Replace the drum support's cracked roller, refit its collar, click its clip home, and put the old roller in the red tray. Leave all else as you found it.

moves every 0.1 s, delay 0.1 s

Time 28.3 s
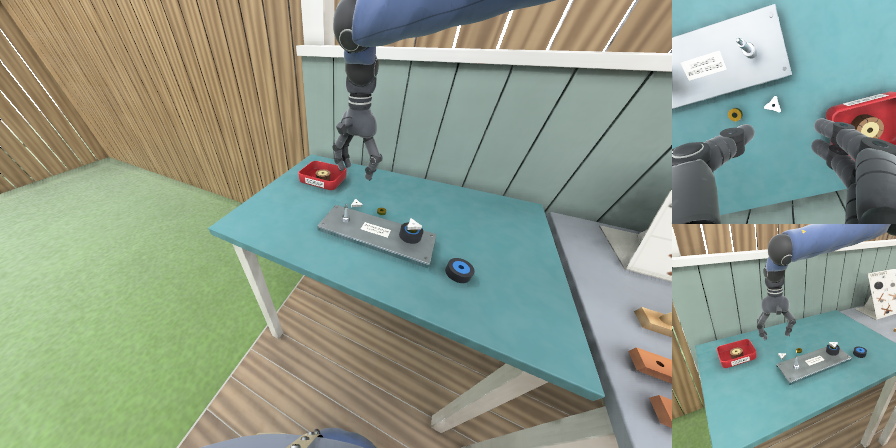C540 R520579411500600502433499575077t500449677i515549678m485549678e590472331

R533499454498514500500e543490475
R533499454499514500500e546498477
R534500455499515500500e547502477
R534500455498515500500e545503476
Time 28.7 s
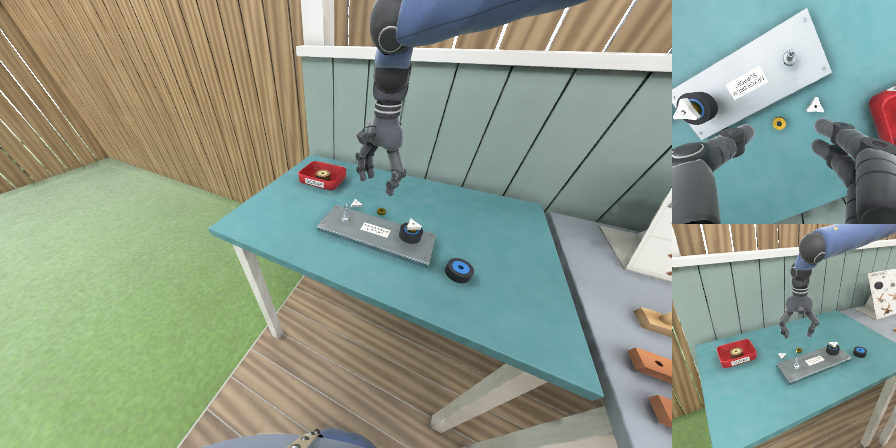C540 R534580392500600502451499587077t500449677i515549678m485549678e610468319

R534500455498515500500e544504474
R533499455499515500500e543505472
R533499455499514500500e542506470
R533499455499514499500e540506469
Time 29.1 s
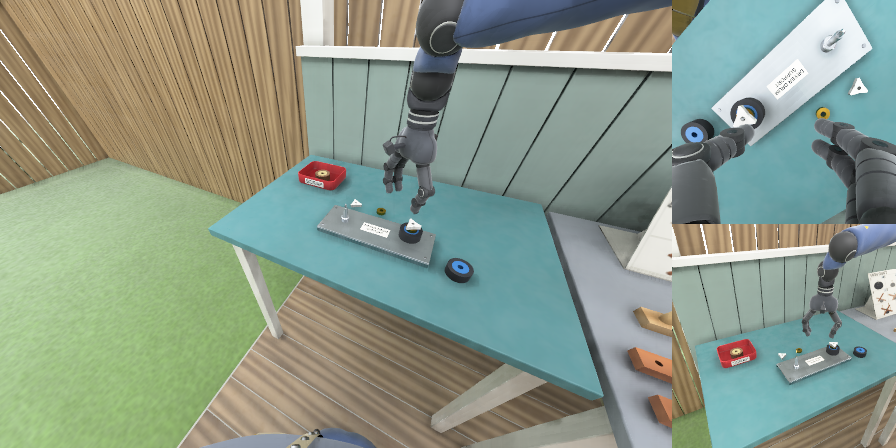C540 R548580373499600501471499596077t500449677i515549678m485549678e629468306

R533500455499515499500e539507467
R533499455499515500500e534499460
R534500455498513500500e530493455
R533500455498508500500e531499456
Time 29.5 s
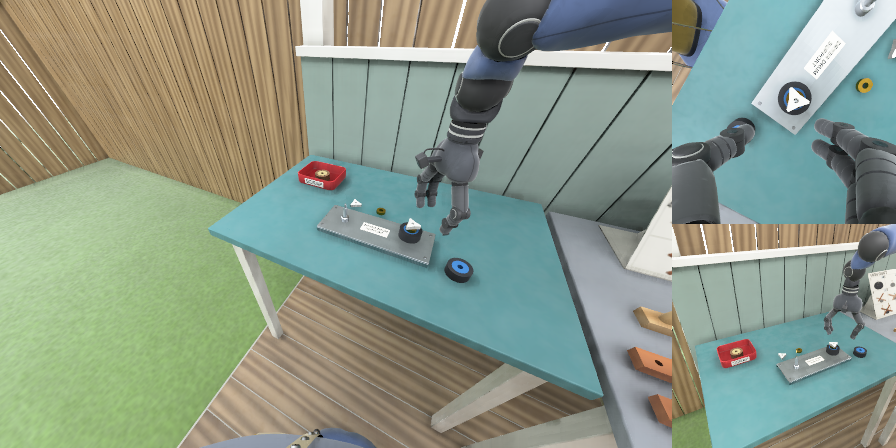C540 R562580354500600501492498600077t500449677i515549678m485549678e645469290

R531505457e533510462
R525516466e528516475
R517525477e521519488
R508525487e512517499
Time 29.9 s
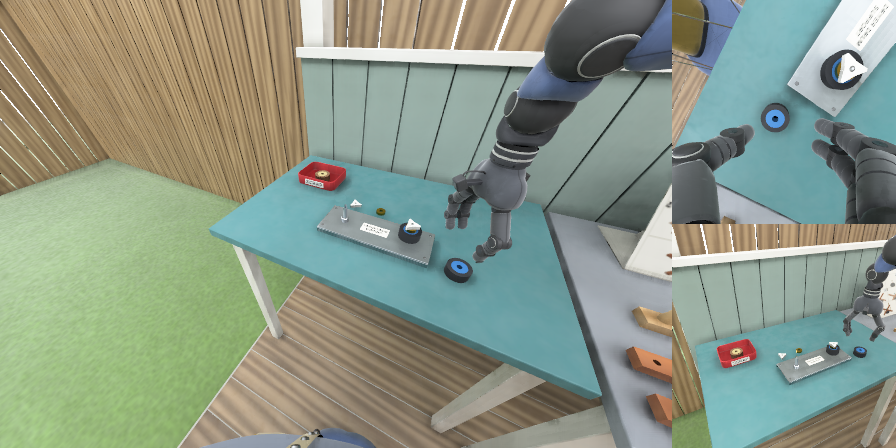C540 R573583339499600501496499600077t500449677i515549678m485549678e658472274

R503519494e507512504
R500510498
hold
hold
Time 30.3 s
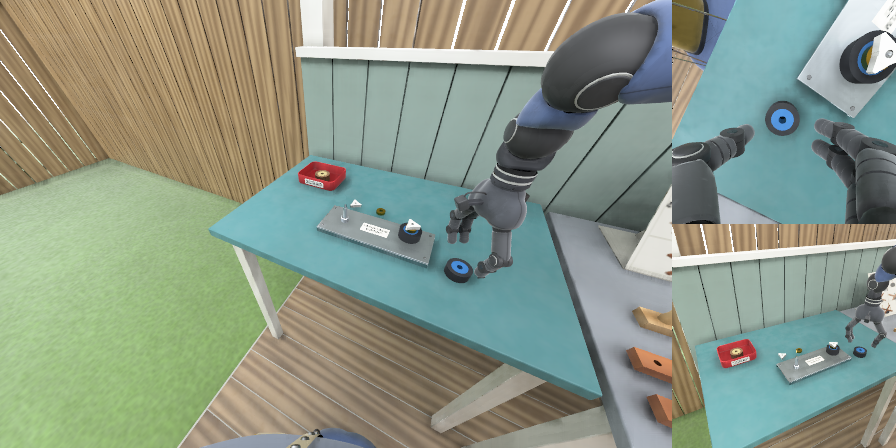C540 R576592335500600500496500600077t500449677i515549678m485549678e661476274

hold
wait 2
R497498500
hold
hold
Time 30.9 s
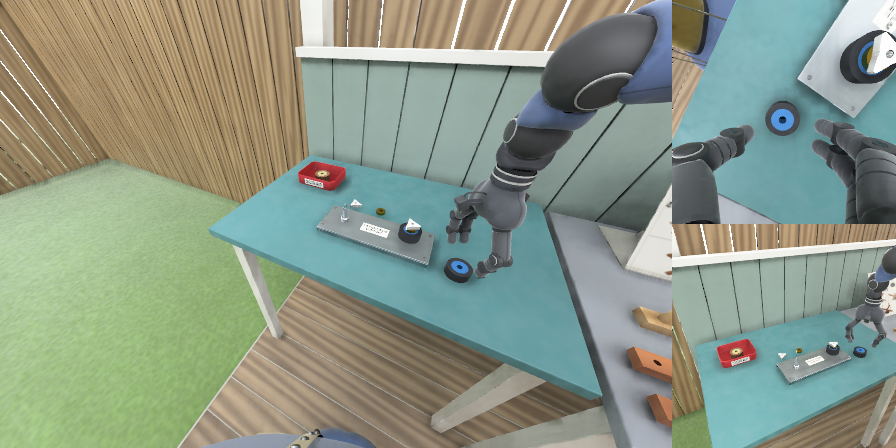C540 R576592335500600500496500600077t500449677i515549678m485549678e661476274

hold
R496505496
R493512493
R494520495
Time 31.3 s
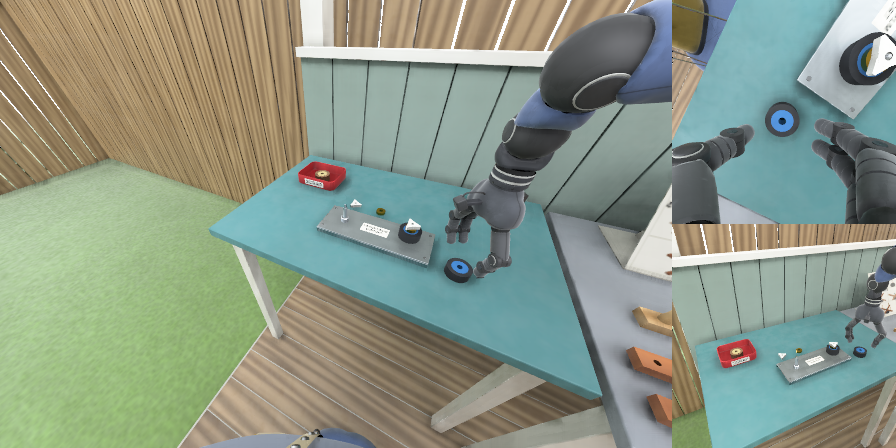C540 R576592335500600500496500600077t500449677i515549678m485549678e661476275

R497523498
R499520499e503511507
R499513499
R499505499
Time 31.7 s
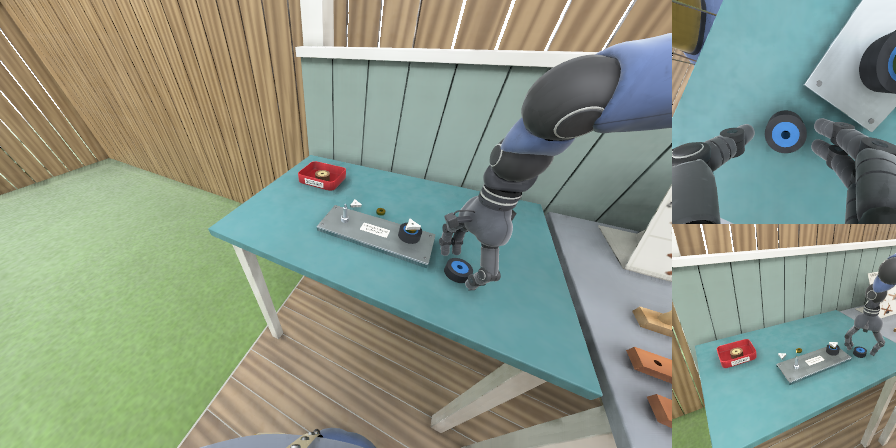C540 R574602334500600499496501600077t500449677i515549678m485549678e661480280

hold
hold
hold
Rt500513500i500491500m500490500
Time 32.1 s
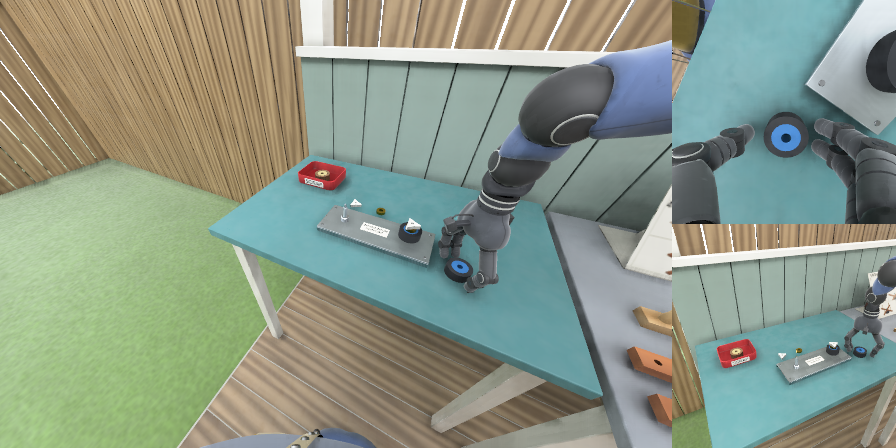C540 R574604334500600500496500600077t500449677i515549678m485549678e661481280

hold
Rt500512500i500491500m500490500
Rt500510500i500492500m500491500
Ri500492500m500491500
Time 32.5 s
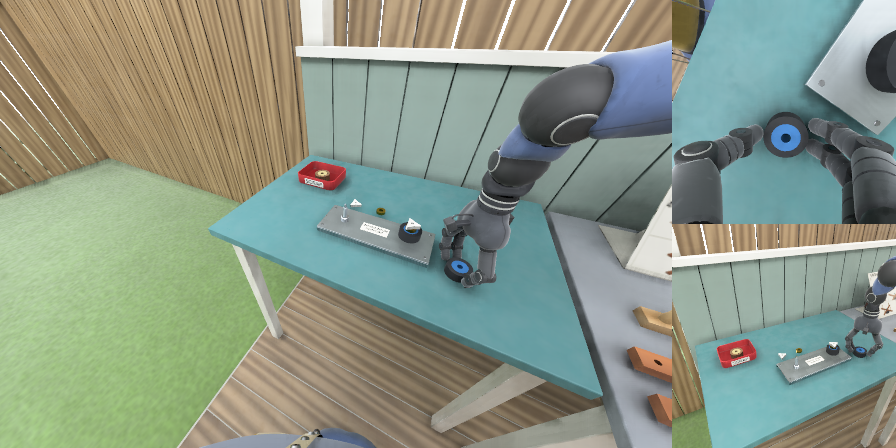C540 R574604334500600500496500600055t500462677i515541678m485540679e661481280

Rt500507499i500492500m500491499
Rt500510499i500492500m500489499
Rt500513497i500491499m500488497
Rt500515497i500490499m500488498
Rt500517496i500489498
Ri500488498
Rt500517495
R499498499
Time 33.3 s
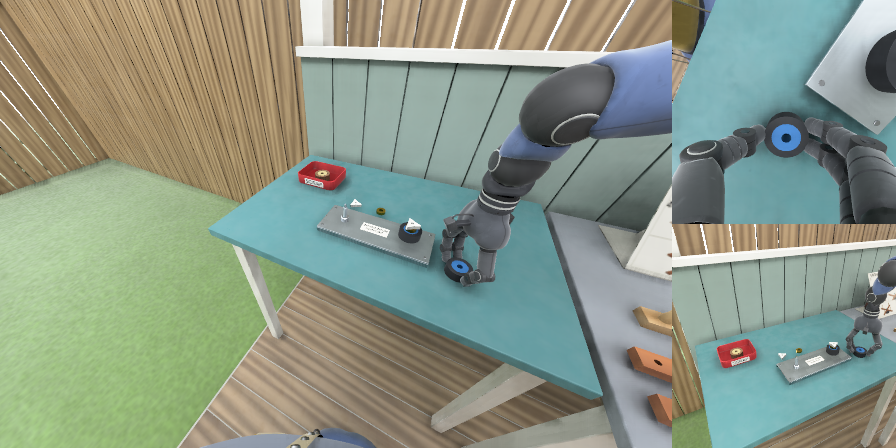C540 R574603334500600500496500600049t500465677i515536679m485537679e661481280

R499492499
R499484499
R498471500
R497461501e497482483
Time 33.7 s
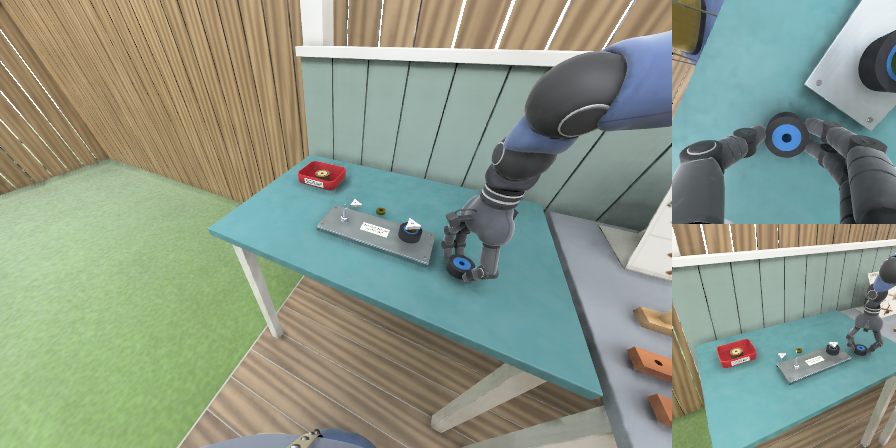C540 R574599334500600500496500600049t500466677i515536679m485537679e661480279

R493456503500495499500e492478486
R488458507500490499500e488479492
R480466513500486500500e482481504
R473474518499484500500e477482514
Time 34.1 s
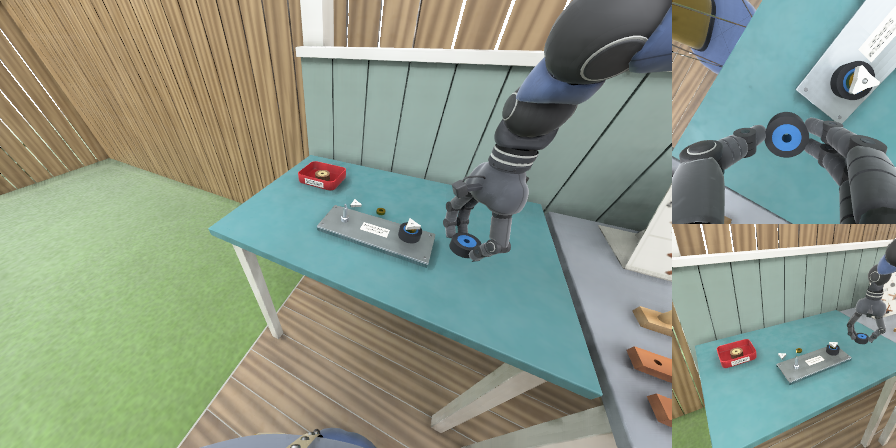C540 R572584335500600500489500599048t500466677i515536679m485537679e657471274

R467484521499482500500e473485524
R465493523500482500500e471490528
R464497523501483500500e471492529
R464498523501483500500e471494528
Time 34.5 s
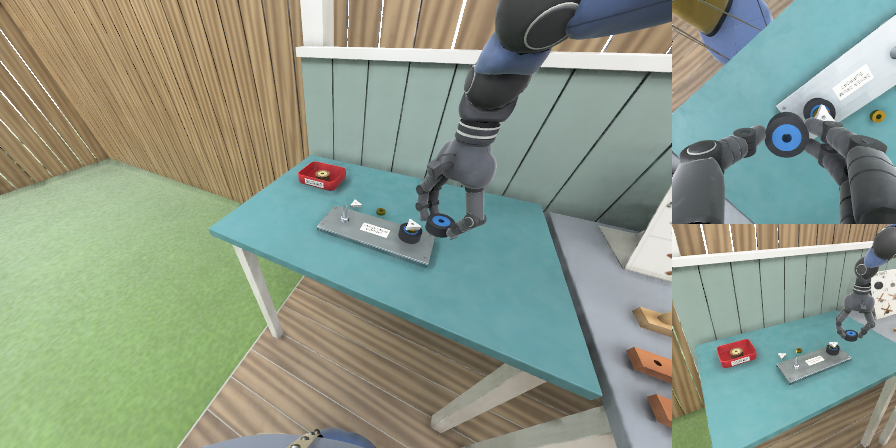C540 R557576346500600499461501592048t500466677i515536679m485537679e645463283

R464498523500483500500e470495528
R464499523500483501500e470497527
R464499523501483501500e470497525
R464499523501483501500e469497524
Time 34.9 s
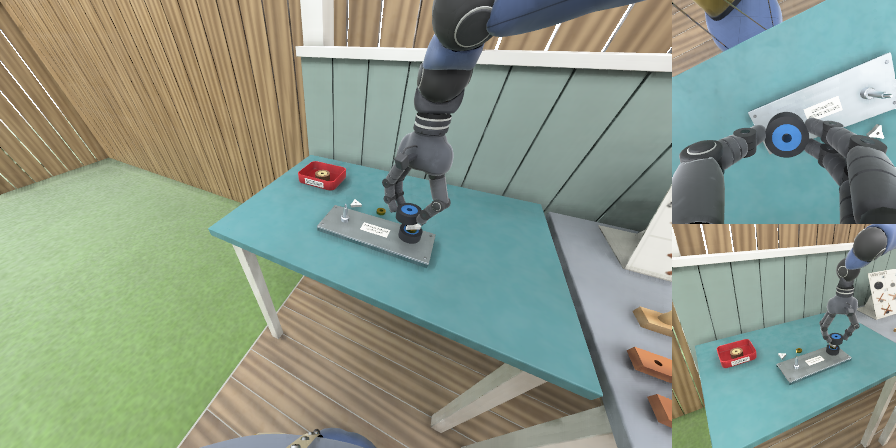C540 R544576355500600499442501581048t500466677i515536679m485537679e631460295

R463499523501483500500e467498524
R464499523501483500500e467499523
R464499523500482501500e467499521
R464498524500483501500e466499520
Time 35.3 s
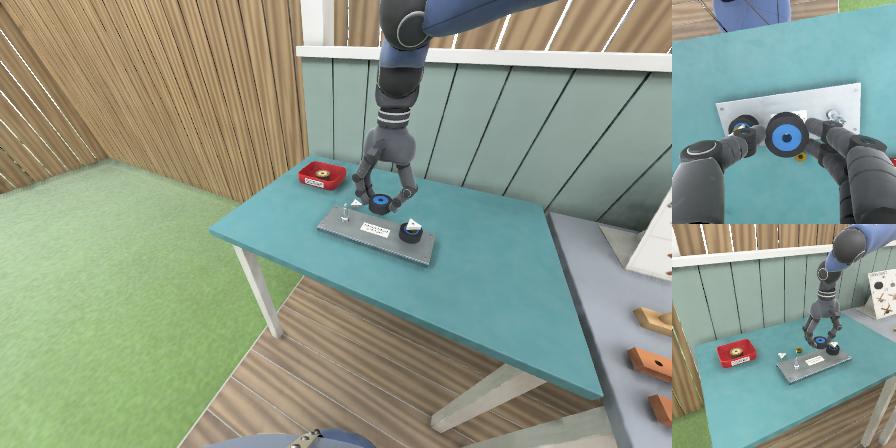C540 R529576365501600500423501564048t500466677i515536679m485537679e616458306

R463498524501488500500e464501520
R463500523501493500500e465503520
R470505519501496500500e473506518
R479510514e482508516
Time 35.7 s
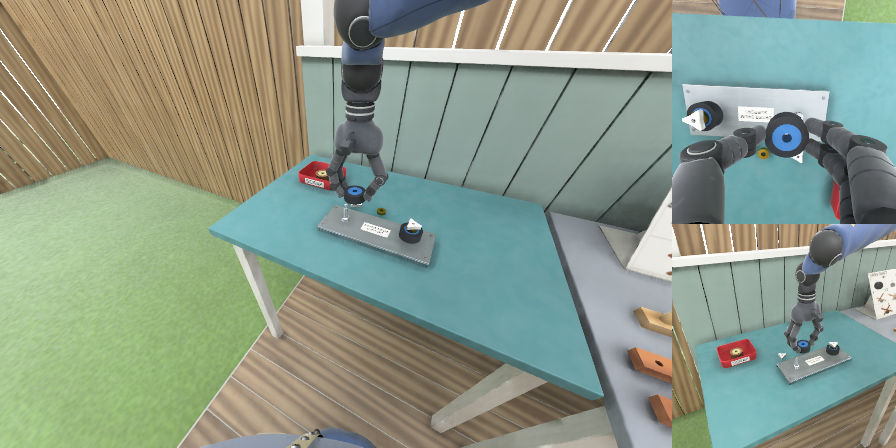C540 R513577377500600499412501547048t500466677i515536679m485537679e600457314

R489512506e493509512
R495511501e500509508
R498507499e503506505
Re502503502
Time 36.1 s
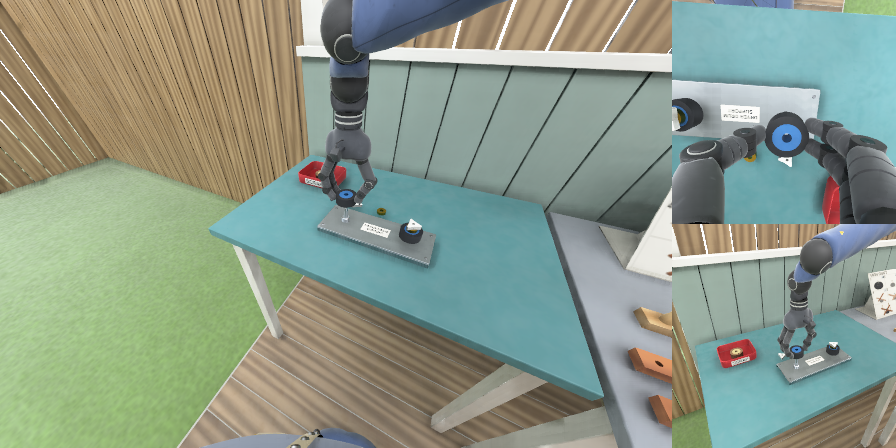C540 R509582380500600500412501547048t500466677i515536679m485537679e595460319

hold
hold
R500504499
R500511498
